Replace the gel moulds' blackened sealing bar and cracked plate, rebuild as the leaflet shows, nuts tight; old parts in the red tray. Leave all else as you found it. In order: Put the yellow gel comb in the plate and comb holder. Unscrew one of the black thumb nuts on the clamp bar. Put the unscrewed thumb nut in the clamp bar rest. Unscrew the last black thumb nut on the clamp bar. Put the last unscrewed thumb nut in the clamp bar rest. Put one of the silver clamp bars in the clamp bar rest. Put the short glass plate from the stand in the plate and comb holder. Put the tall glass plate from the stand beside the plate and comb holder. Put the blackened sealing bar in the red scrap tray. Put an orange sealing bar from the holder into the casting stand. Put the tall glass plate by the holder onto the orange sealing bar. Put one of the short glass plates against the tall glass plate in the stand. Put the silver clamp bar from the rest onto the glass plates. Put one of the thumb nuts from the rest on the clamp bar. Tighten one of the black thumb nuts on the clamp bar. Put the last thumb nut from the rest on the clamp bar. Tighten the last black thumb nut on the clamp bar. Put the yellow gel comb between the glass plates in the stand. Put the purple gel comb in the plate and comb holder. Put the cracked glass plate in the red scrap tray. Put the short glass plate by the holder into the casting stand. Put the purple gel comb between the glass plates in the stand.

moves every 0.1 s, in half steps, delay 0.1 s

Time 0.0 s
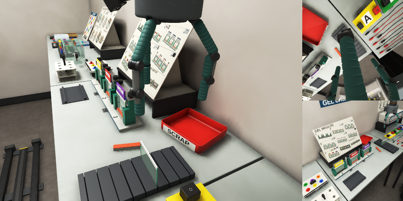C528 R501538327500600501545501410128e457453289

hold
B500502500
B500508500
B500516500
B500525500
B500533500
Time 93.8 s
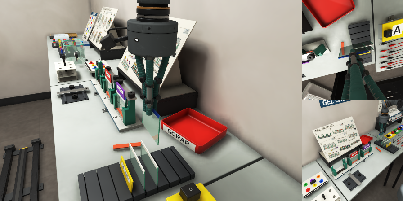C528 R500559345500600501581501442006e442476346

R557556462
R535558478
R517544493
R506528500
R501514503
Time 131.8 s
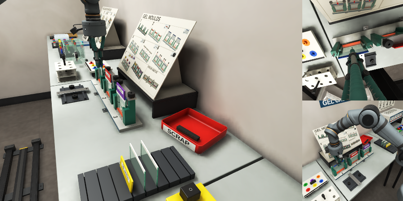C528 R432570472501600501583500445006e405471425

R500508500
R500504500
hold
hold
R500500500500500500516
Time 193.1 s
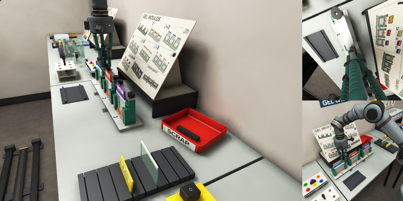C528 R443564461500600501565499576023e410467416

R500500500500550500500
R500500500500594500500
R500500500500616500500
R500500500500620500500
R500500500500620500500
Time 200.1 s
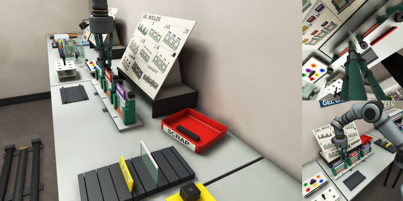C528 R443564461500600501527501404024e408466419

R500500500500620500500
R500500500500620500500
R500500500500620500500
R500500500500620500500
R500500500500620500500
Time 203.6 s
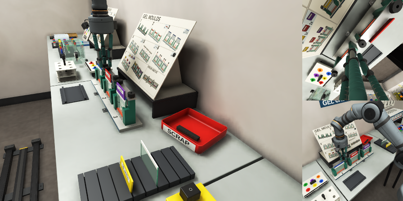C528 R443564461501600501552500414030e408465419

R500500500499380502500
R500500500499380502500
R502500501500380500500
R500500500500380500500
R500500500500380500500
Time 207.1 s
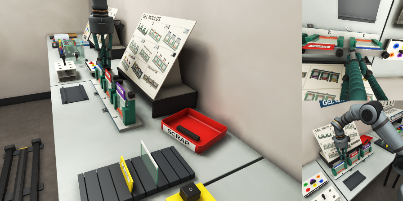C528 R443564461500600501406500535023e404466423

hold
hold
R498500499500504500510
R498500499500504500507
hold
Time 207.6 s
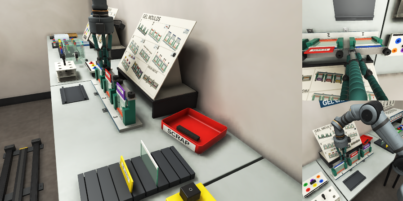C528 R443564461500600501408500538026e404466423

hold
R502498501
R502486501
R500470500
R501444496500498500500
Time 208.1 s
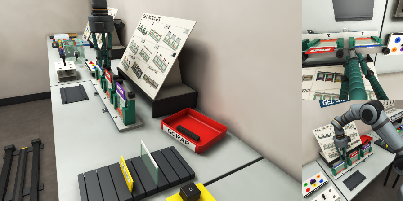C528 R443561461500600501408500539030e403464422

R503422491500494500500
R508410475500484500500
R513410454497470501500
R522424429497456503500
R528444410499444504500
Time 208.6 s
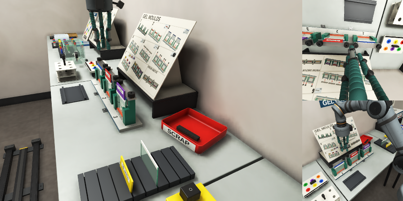C528 R445539451500600501402500519030e401457412

R530468398499438504500
R532484392499434504500e522482427
R532498392498432506500
R532508391500432506500
R532516392501432504500
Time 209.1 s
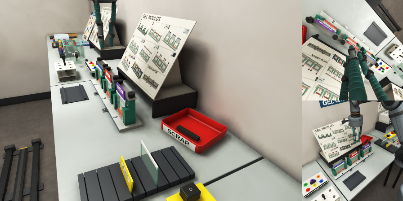C528 R454535423497600500409497459030e406452393

R531522394501434504500
R530526396501434504500
R532528397501434504500
R532530397501434503500
R530534396501434503500
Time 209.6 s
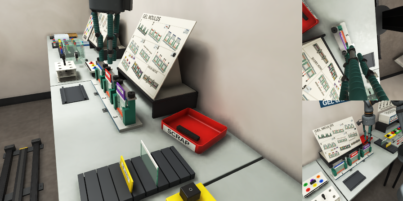C528 R463542394495600498450496414030e413452378

R530534398503436505500
R532534399503436505500
R532534397503436503500
R532532399503434503500
R530532398503434503500
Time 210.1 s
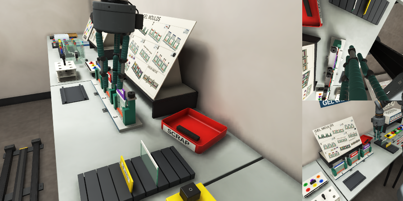C528 R471551367492600497508498400030e423456362

R532534399503436505500
R532538399504436506500
R529542400505436504500
R528548404505440504500
R525556411503444503500
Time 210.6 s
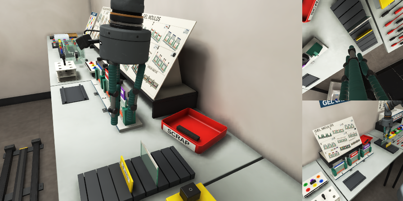C528 R480562339490599496562504422030e433465346

R524566428503454503500
R518572447502466501500
R508568469500480500500
R499558489
R498542499501498498500
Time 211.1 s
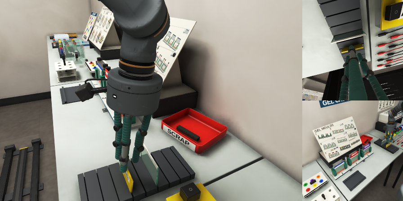C528 R483580327489599495581506441030e442476338

R498528499
R499512497
hold
hold
hold
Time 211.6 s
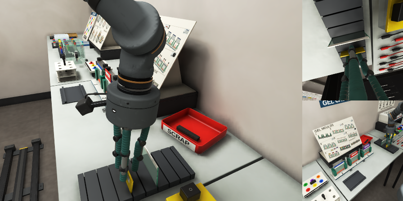C528 R483584327489599496581506442030e442478337

R499498502500500500470
hold
hold
hold
hold
hold
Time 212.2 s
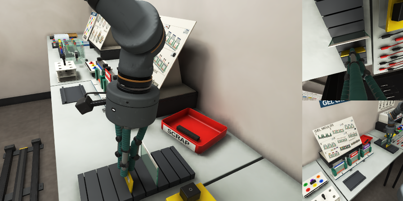C528 R482583327489599496581506442010e442477337

hold
hold
hold
R502488501
R504474501
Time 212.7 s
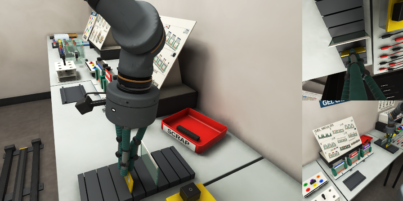C528 R483583327489599495581506442008e442477337

R503460505
R498448512
R489436532501500498500
R478432558
R471442581
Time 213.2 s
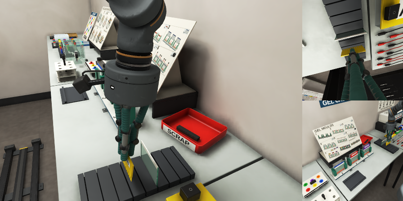C528 R482570332491600496581505442008e435467342

R467458592500500500500
R465472598503500499500
R463478599503498499500
R462484601503498499500
R463488604
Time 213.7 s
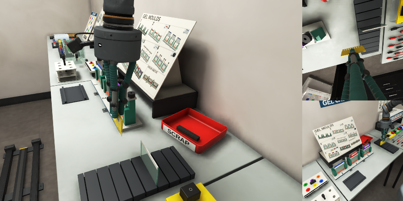C528 R472560357493600497582504442008e425457357

R463488604503500499500
R463488604
R462488601501500496500
R464488602
R464488602503498499500
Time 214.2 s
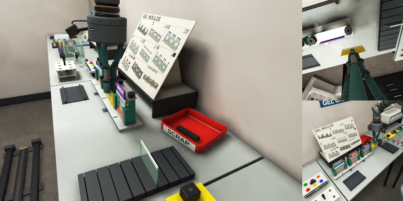C528 R462557385496600498582502442008e416453372

R463488604503498499500
R464488602503498497500
R463488604
R463488604503500499500
R464488602503500497500
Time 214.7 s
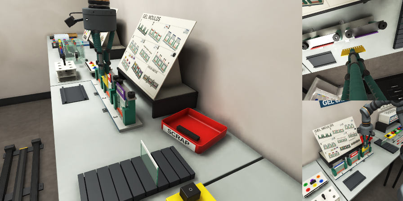C528 R451553416498600499582501443008e409453387

R464488602
R462488601503498497500
R464490602
R464488602501500496500
R464488602501500496500
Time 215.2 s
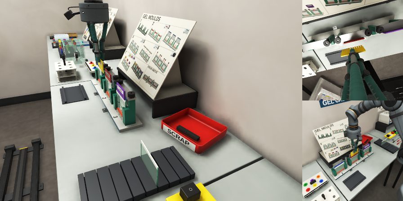C528 R440550444500600500583500444008e404455403

R463490604503498497500
R465498600
R468508590503500497500
R477524570
R485536546
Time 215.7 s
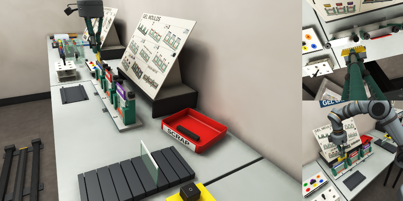C528 R431551468502600501583499444008e399461419

R495534522
R500526506
hold
hold
hold
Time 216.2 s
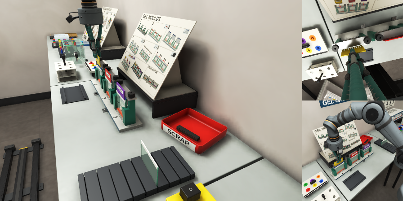C528 R430557471503600502583499444008e400463422

R500508500
R502516501
R504516501
R504510501
R504506501
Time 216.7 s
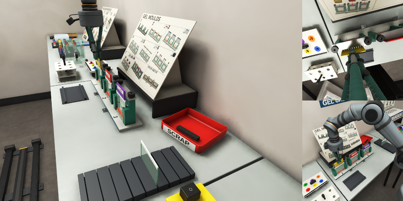C528 R431559471502600502583499445008e401464423

R502506501
R500508500
R500508500
R500506500
hold
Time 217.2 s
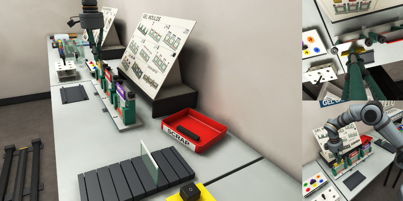C528 R431561472503600502583499444008e401465423

hold
hold
R500506500499500502500
R500510500
R502512501499500504500
R502510501
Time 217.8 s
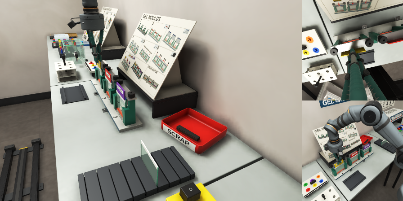C528 R431563472501600502583500444008e402466424

R502506501499500502500
R500504500500500500516
hold
hold
R500500500
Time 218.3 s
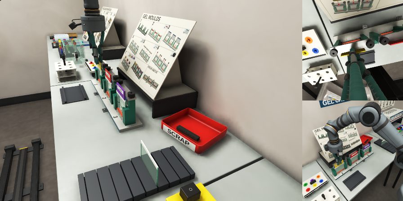C528 R431564472500600501583501445018e403467425

hold
hold
hold
hold
R500486500
R500470500
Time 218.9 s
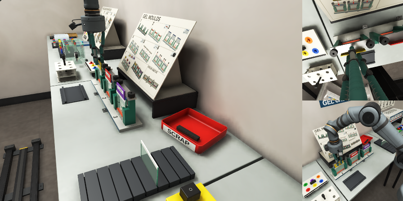C528 R431564472500600501583501444024e402467424

R501448498
R503430491
R513420473
R525420451499500502504
R537438428
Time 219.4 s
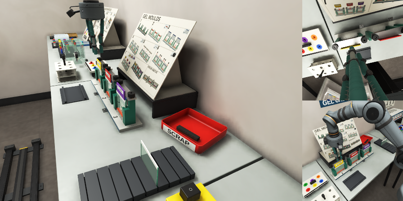C528 R434545466500600502583501445025e401460417

R544458413
R548478406
R549490405
R549502403
R549508403498500499500
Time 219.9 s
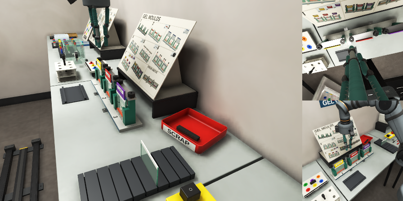C528 R447539441500600502583501445028e405454400

R547510404
R547512404
R549516405
R549520405
R546530408
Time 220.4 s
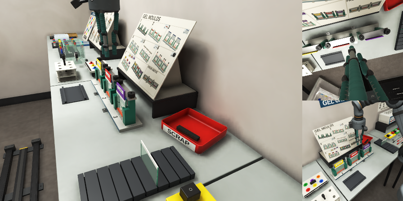C528 R459542418500600501583501445028e411453385

R544538413
R537552428
R527564444
R516566470
R506558489
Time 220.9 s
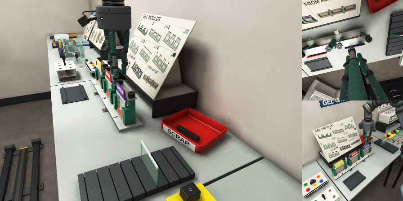C528 R469557398500600501583501445028e420457378

R501542498
R500526500
R500512500
hold
hold
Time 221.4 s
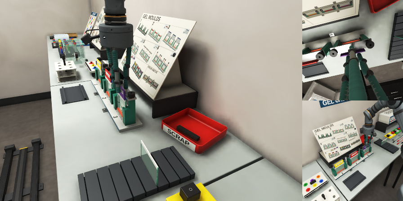C528 R469564398501600501583500445028e423458379

R499498502500500500472
hold
R500500500
hold
hold
hold
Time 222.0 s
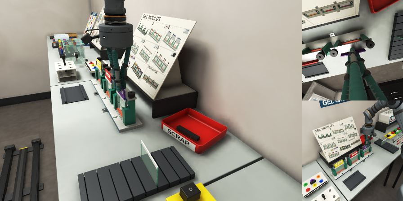C528 R469564398501600501583500445010e423458379

hold
hold
R500498500
R500488500
R500474500
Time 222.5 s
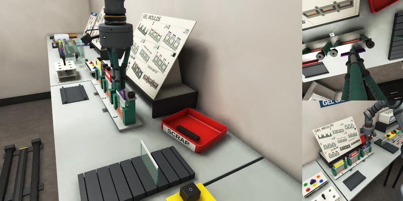C528 R469564398500600501583500444008e422458379

R500460500
R501450498
R501438492
R504430480
R508436458
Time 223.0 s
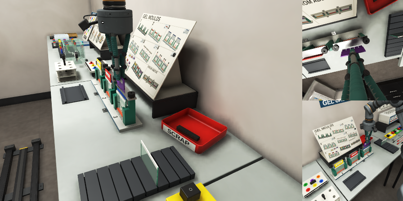C528 R469550397501600501583500445008e417454375

R511452434
R515478412
R516502400499502502500
R517522398
R516532400498502499500
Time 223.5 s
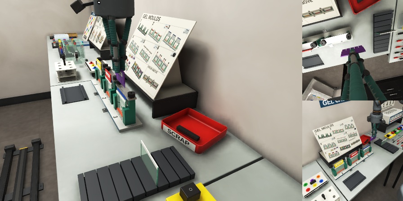C528 R473543376500600501583500444008e418453363

R516538402
R515540404500502500500
R517542405
R519544405
R516550408499502497500
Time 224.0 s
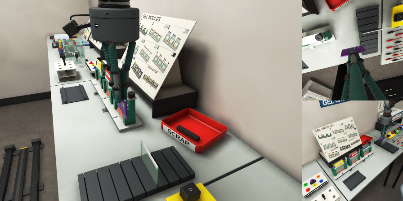C528 R477554350500600501582501443008e424457348

R514556414
R511564422
R512568432
R509566454
R504560476
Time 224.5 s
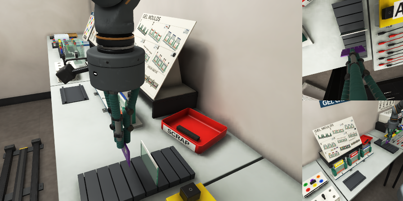C528 R481571328500600501582500442008e433466336

R501544492498502499500
R501526498
R500510500
hold
hold
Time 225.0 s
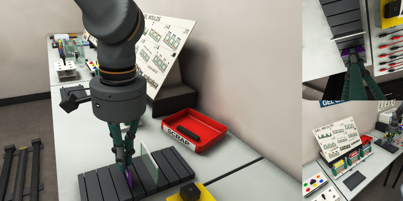C528 R482579326501600500581500441008e435469335

R499502502
R499506502
R499508502
R499508502
R500506500
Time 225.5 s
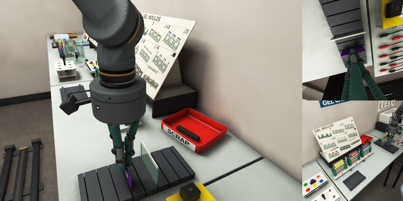C528 R481581327501600500581500441008e436470335

R500506500
hold
hold
hold
R500506500
R500512500
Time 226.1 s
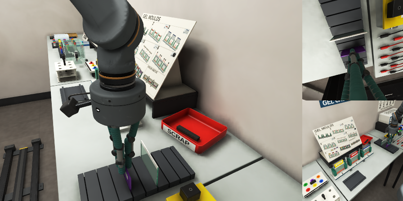C528 R481582327501600500581500442008e437470335

R500512500
R500510500
hold
R500502500501500498520
hold
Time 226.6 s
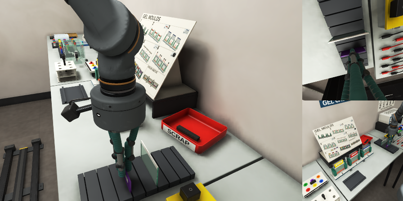C528 R481584327501600500581499442008e437471335

hold
hold
hold
hold
hold
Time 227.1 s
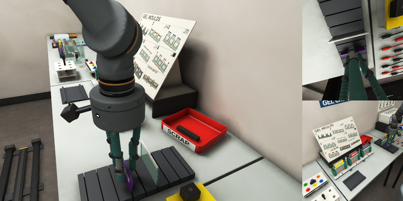C528 R481584326501600500581499441028e437471335

hold
R500484500
R500466500
R497442503
R493424508
R483416526501500498500
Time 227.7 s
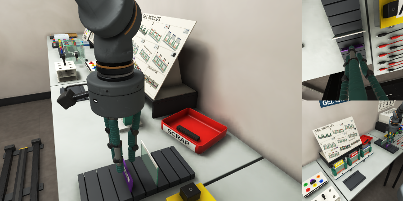C528 R481572327502600500581499442028e432465336

R471420543501498496540
R458436562503498497540
R454454575504498495540
R458472587504498495540
R463484597504498495540
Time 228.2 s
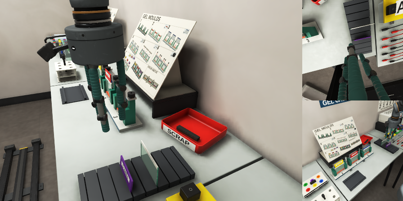C528 R470557344507600503582495443054e415452347

R475496601504500495540
R487502603506500494540
R499504603504498493540
R508504602504498493540
R515504602504498495537
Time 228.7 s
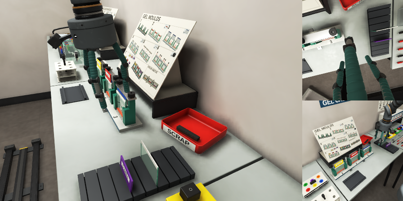C528 R467557372514599506582492443098e410449361

R521504602504498495500
R525508601504498493500
R527516596504498493500
R523528575
R518538552503500497500
